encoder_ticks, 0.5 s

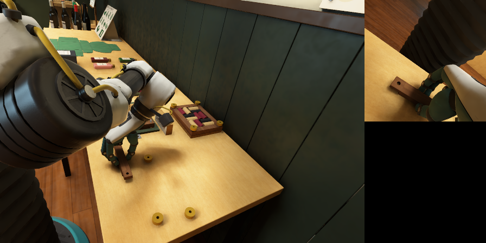R joints -15 40 102 70 -104 -119, 199 -359 22, 0 -1 -100, -63 77 -1, 20, tips 15 28 125, 24 62 126, 7 62 126, -10 40 66, -22 39 60. Torso joints 442. Base. Camera -179 -559 430, 84 10 -53, 21 -96 15
1879,2505,3212,2843,868,694,20,15,28,125,24,62,126,7,62,126,-10,40,66,-22,39,60,442,0,0,2048

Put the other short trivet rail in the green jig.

1849,2620,3282,2972,927,790,3,16,42,121,23,55,124,6,58,123,-10,40,61,-20,39,56,443,0,0,2048
